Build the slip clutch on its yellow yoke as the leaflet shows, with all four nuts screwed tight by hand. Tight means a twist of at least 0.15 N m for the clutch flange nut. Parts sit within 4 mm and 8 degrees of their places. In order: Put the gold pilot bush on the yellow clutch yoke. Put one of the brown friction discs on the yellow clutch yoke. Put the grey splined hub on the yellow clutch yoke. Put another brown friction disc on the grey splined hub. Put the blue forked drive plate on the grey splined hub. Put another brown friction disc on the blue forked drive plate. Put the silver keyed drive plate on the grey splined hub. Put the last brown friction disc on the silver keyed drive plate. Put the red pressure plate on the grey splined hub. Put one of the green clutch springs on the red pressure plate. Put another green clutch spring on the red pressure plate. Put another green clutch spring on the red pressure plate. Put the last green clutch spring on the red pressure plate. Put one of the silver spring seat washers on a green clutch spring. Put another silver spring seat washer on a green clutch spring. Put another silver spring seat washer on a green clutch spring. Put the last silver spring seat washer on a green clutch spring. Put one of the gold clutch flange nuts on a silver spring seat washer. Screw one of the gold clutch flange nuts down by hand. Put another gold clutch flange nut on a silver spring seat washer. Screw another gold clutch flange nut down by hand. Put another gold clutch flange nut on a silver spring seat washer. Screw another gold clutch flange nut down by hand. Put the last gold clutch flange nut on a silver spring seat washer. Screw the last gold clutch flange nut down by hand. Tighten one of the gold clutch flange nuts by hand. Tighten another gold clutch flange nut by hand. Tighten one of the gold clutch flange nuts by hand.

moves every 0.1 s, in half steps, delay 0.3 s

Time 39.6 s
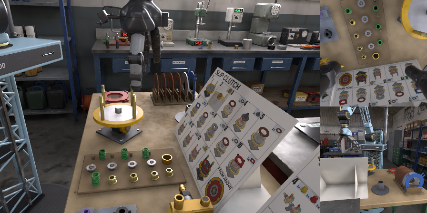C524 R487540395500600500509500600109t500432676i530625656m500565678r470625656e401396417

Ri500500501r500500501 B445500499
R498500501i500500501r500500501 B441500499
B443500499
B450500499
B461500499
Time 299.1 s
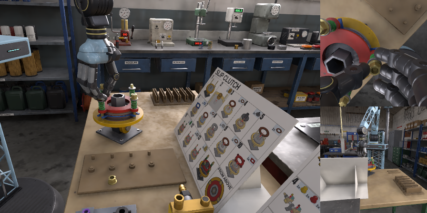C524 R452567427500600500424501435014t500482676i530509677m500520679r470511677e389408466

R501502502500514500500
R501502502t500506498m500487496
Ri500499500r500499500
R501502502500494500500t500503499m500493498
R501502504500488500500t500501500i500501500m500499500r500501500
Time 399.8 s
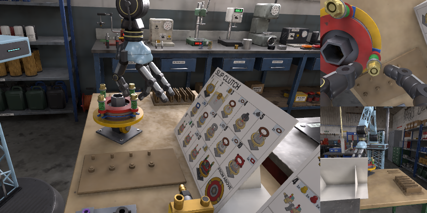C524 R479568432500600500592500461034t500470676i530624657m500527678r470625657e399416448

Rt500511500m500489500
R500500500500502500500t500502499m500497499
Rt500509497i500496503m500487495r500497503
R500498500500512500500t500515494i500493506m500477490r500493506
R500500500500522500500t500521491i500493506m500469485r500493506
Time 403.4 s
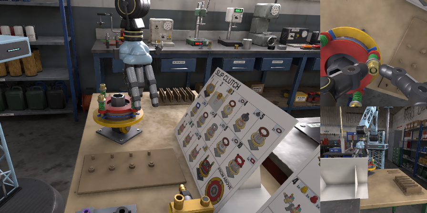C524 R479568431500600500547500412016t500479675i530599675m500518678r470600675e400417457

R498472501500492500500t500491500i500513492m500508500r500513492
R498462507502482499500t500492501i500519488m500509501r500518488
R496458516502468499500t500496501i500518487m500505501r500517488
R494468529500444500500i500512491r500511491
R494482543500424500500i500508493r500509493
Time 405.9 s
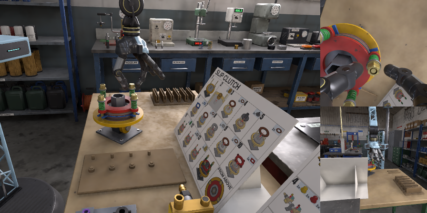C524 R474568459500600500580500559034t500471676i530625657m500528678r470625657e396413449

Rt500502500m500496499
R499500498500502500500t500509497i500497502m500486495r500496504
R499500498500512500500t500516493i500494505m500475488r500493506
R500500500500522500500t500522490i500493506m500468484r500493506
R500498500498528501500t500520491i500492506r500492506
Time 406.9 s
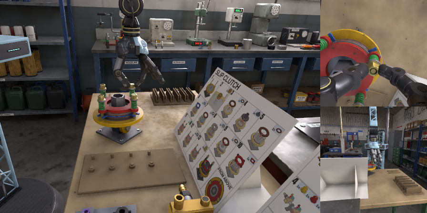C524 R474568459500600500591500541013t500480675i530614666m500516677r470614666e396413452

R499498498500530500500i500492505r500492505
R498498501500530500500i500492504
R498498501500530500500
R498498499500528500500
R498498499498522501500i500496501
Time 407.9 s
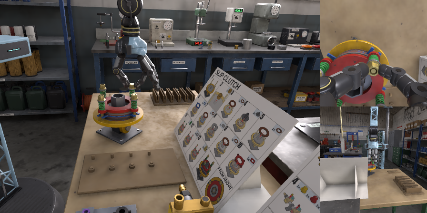C524 R474568459500600500600500497013t500480675i530594676m500517677r470600675e396413458

hold
hold
R498498499500508500500
R498498499501514502500
R498498499499516502500
R498498499498516501500
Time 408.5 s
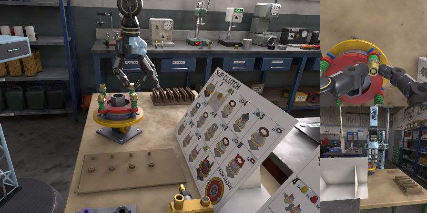C524 R474568459501600500600499500013t500480675i530594676m500517677r470600675e396413457

R498498499500512500500
hold
hold
hold
R499498498500496500500t500510496m500484493
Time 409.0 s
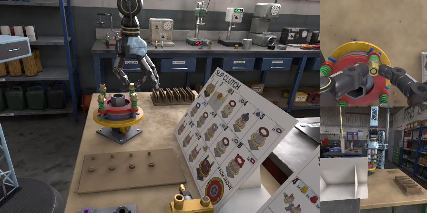C524 R474568459500600500599500490013t500480675i530594676m500517677r470600675e396413459

R499496498500492500500t500499500m500499500
R498496499498500501500m500501500
R498496499498508501500
R498496501500502500500t500499500
R499496498500494500500i500502499m500500499r500502499
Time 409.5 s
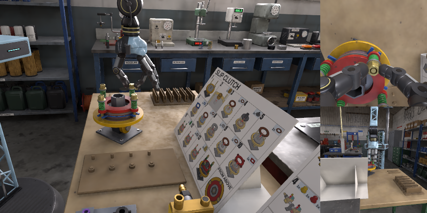C524 R474568459500600500600500493016t500479675i530594676m500518678r470600675e396413458

R499488498500492500500t500495500i500504498m500504499r500503498
R498478501t500491500i500514493m500509499r500513492
R494458500t500488500i500522488m500513500r500518488
R485442500t500486501i500520488m500513501r500518487
R468426499t500486501i500515490m500512501
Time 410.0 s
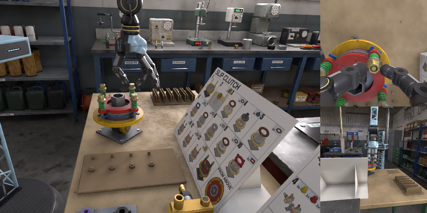C524 R474566459500600500600500494022t500476675i530596675m500522677r470601674e395412458

R449420499t500487500i500509492m500511500r500508493
R439418498t500488500i500507494m500511500
R436424496t500492500
R449440499
R464460498r500501499
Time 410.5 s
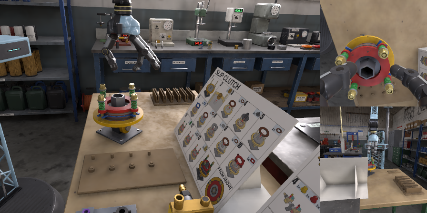C524 R466549459501600500600499494058t500458676i530621660m500540678r470622659e382403458

R483482499
hold
hold
hold
hold
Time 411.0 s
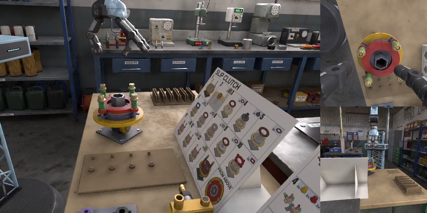C524 R456538458501600500600499494069t500453676i530625657m500545678r470624657e367394457

hold
hold
hold
hold
hold
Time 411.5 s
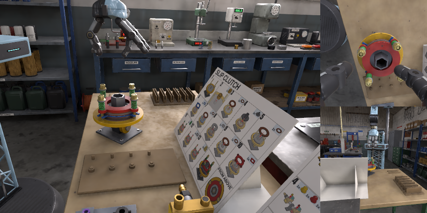C524 R456538458500600500600500494069t500453676i530625657m500545678r470624657e367395457

hold
hold
hold
hold
hold
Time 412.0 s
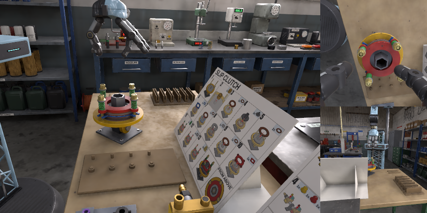C524 R456538458500600500600500494069t500453676i530625657m500545678r470624657e367395457

done
